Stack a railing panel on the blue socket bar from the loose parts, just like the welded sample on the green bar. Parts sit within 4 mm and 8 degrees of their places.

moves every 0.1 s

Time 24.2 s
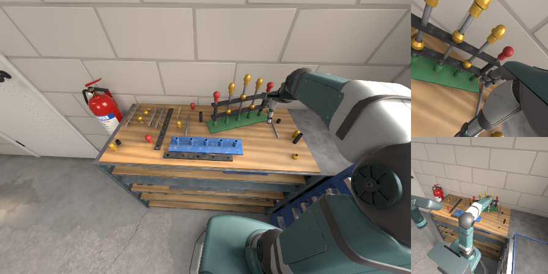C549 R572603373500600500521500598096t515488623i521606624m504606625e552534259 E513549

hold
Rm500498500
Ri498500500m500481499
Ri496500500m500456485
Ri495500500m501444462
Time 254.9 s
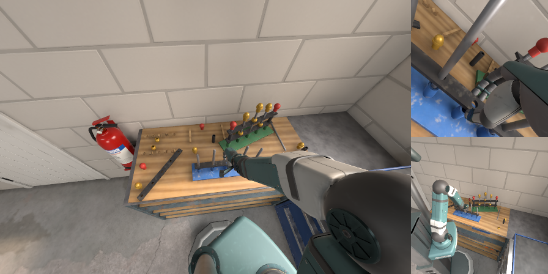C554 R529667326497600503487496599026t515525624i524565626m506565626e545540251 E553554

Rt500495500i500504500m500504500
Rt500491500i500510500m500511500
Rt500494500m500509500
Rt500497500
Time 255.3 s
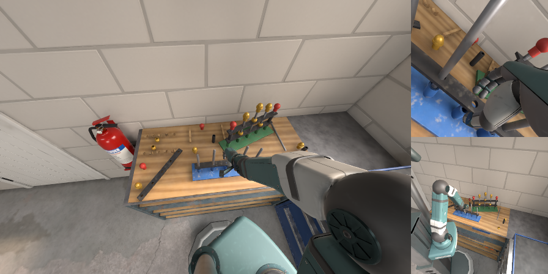C554 R529667326497600503487496599043t515517624i524574626m506575626e545540250 E553554

Rt500501500i500502499m500501499
hold
R500499500
R500493500
R500486500
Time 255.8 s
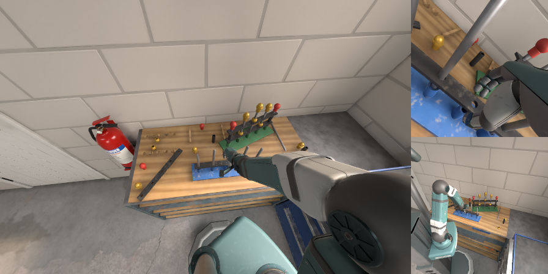C554 R529666326497600503487496599043t515518624i524576625m506576625e546540249 E553554

R500484500
R500485500
R500490500
hold
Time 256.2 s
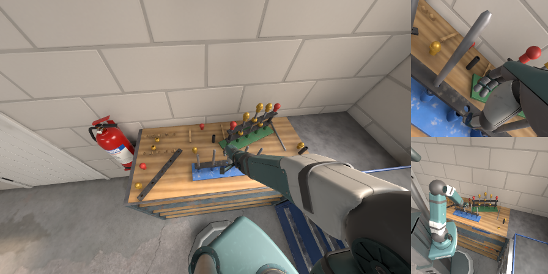C554 R529660326497600503487496599043t515518624i524576625m506576625e546538244 E553554

hold
hold
hold
hold
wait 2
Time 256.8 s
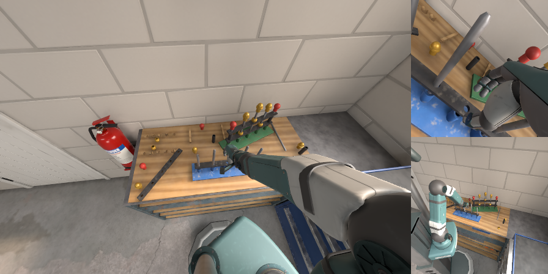C554 R529660326497600503487496599043t515518624i524576625m506576625e546538244 E553554

R500493500t500501500
R500487501t500507499i500498500m500497499
R497486508500499500500t500503500i500496500m500497500
R494490518500498499500t500506499i500498500
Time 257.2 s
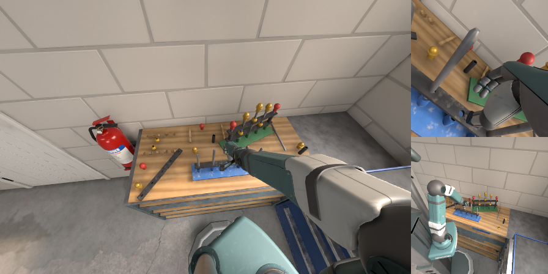C554 R528655329497600503486496599037t515522624i524574625m506573625e547537242 E553554

R490494532500497499500t501513498i499494500m500494499
R487497541500496498500t500502500i500499500m500499500
R484500546499495497500t501508499i499495500m500495499
R483502548499494497500t499492501i500501500m500502501
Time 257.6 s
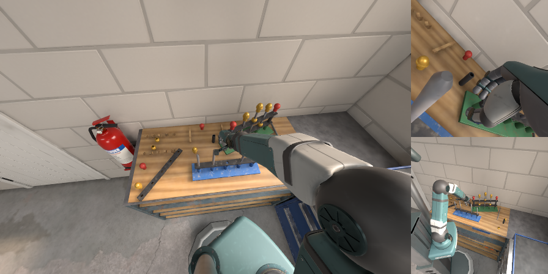C554 R522654346501600502480499598026t516529623i523570625m506570624e544541252 E553554

R482505548500494497500
R483508547501493496500t499492501
R484510545501493496500
R485512541501494497500
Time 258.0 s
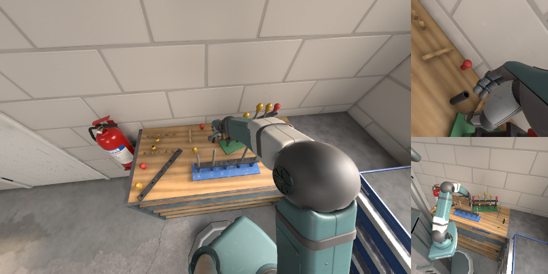C554 R516658365506600502470500596035t515522624i523572625m506572625e540551267 E553554

R489513531501496498500
R493513521501497499500
R497513510
R499514503
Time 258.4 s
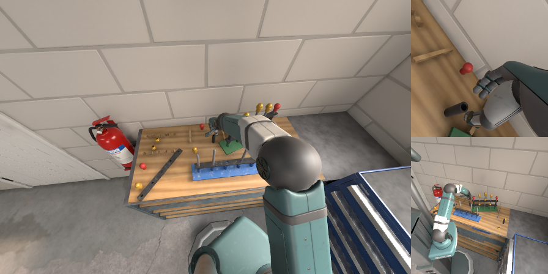C554 R513664373508600502467501594036t515521624i523572625m506572625e538560275 E553554

R500509500501500500500
hold
hold
R500511499
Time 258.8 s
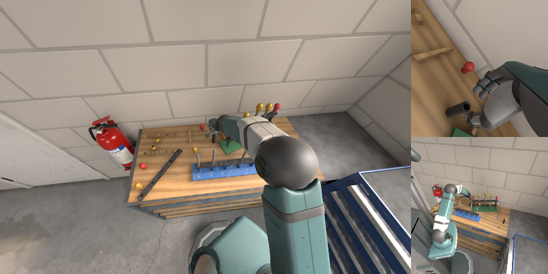C554 R513665373508600503467500594036t515521624i523572625m506572625e537561276 E553554

R500523499t501505500i500497500m500496500
R500526499
R500521499m500496500
R500511499t500504500i500497500m500496500
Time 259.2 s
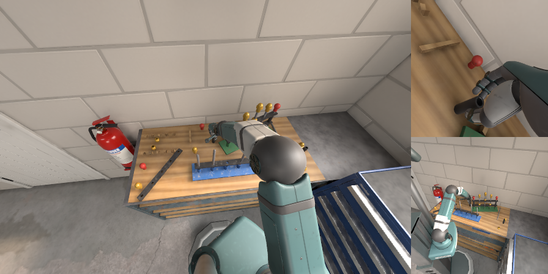C554 R513675373508600503467500594028t515526624i523569625m506568625e537565279 E553554

R501504500i500497500m500496500
Rt500503500i500497500m500496500
Rt500503500i500497500m500495500
Rt500503500i500497500m500496500
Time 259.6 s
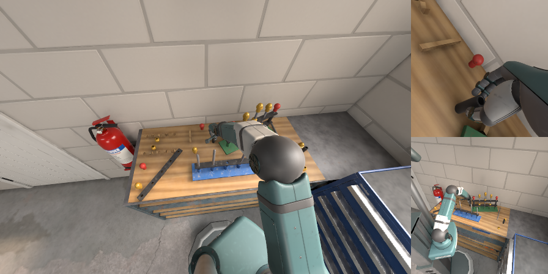C554 R513676373508600503467500594020t515529624i523565625m506563625e537566280 E553554

Rt500503500i500497500m500495500
Rt500503500i500497500m500495500
Rt500499500i500497500m501500500
R500498500i500497501m500501500
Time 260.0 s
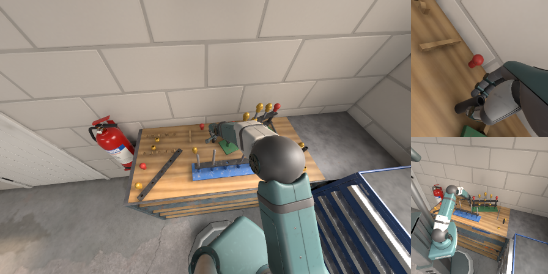C554 R513676373508600503467500594017t515529625i523562625m507561626e537565280 E553554

R500491500t500503499i500501500m500498499
R499481499t500510498i500499499m499494498
R498474495t501515496i499496498m499492497
R496469491500499500500t501511497i499496499m500494498
